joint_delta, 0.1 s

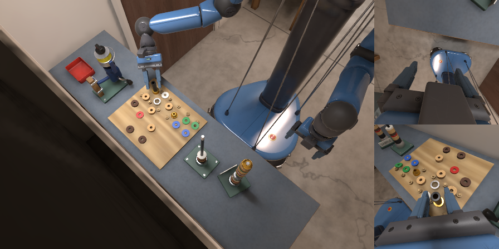R joints 38 7 78 48 -86 88, 499 -335 65, 48 57 -67, 76 -65 0, 38. L joints 5 -14 125 0 -111 -5, 338 240 125, 0 0 -100, 0 -100 0, 94. Torso joints 726. Base. Camera 759 162 892, -25 -30 -92, -70 72 -5

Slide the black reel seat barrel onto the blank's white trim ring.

R500500500500500500476 B500500500
